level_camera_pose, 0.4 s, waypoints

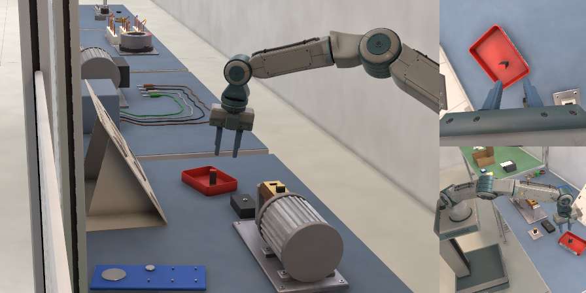R 34 608 1828, -12 99 6, 99 12 3, 36. Base. Camera 1570, 1 31 95, 100 -3 0
R508652707488599506599512503036 B500500500

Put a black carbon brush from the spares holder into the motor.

R541651684500600499597500525034
